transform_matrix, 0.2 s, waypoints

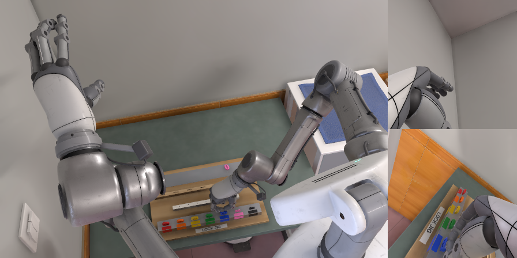R 463 -118 60, 0 0 -100, 53 85 0, 0, tips 19 44 122, 20 56 124, 7 47 74, -11 45 66. L 504 146 852, 77 -62 -17, -35 -19 -92, 104, tips 9 10 133, 25 -112 135, 6 -113 135, -11 -113 131. Base. Camera -7 313 1235, 52 -39 -76, -66 -75 -8
right matrix: -0.848 0.530 0.000 0.463 0.530 0.848 -0.001 -0.118 0.000 -0.001 -1.000 0.060; gripper: 0.000; thumb: 0.019 0.044 0.122; index: 0.020 0.056 0.124; middle: 0.007 0.047 0.074; ring: -0.011 0.045 0.066
left matrix: -0.539 -0.353 0.765 0.504 -0.761 -0.186 -0.622 0.146 0.362 -0.917 -0.169 0.852; gripper: 0.104; thumb: 0.009 0.010 0.133; index: 0.025 -0.112 0.135; middle: 0.006 -0.113 0.135; ring: -0.011 -0.113 0.131
base: 0.000 0.000 0.000

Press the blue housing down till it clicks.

right matrix: -0.848 0.530 0.001 0.462 0.530 0.848 -0.001 -0.117 -0.001 -0.001 -1.000 0.056; thumb: 0.020 0.046 0.121; index: 0.021 0.053 0.122; ring: -0.011 0.044 0.066
left matrix: -0.539 -0.353 0.765 0.504 -0.761 -0.186 -0.621 0.146 0.361 -0.917 -0.169 0.853
